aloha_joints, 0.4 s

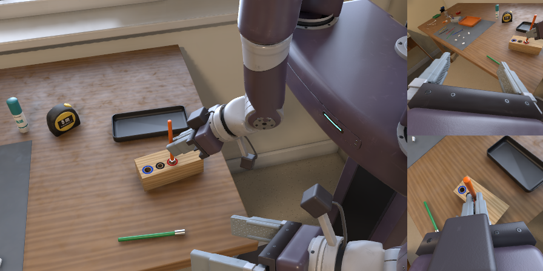R joints -46 40 48 108 69 -53 21, 354 -124 896, 61 -43 -66, -60 -80 -3, 7. L joints 40 36 37 124 -79 -73 137, 372 179 1016, 67 -66 -34, -73 -54 -41, 94. Torso joints 795. Camera 479 421 1475, -23 -67 -70, -95 32 0
[0.704, 0.623, 0.642, 2.165, -1.382, -1.267, 2.388, 1.00, -0.800, 0.690, 0.832, 1.885, 1.203, -0.920, 0.374, 0.07, 0.795]

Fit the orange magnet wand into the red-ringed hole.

[0.704, 0.623, 0.642, 2.166, -1.382, -1.268, 2.387, 1.00, -0.799, 0.760, 0.850, 1.819, 1.184, -0.928, 0.402, 0.00, 0.795]
